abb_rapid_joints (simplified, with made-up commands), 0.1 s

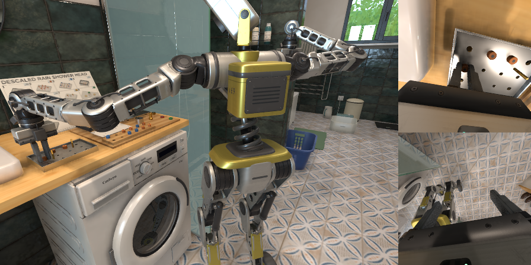R joints 149 88 -110 134 -60 116 -128, 241 -329 1130, 0 0 -100, 0 -100 0, 110. L joints -49 58 73 64 63 -98 -15, 94 734 910, 0 0 -100, 65 -76 0, 14. Torso joints 430. Base. Camera -689 356 1257, 90 -23 -37, -25 -97 -2
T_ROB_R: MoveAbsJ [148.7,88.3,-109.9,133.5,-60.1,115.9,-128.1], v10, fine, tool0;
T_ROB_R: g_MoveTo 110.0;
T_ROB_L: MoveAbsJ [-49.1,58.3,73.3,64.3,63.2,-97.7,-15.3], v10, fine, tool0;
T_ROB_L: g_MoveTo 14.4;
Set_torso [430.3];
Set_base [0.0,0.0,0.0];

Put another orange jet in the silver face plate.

T_ROB_L: g_MoveTo 27.4;
Set_base [-0.1,0.0,0.0];
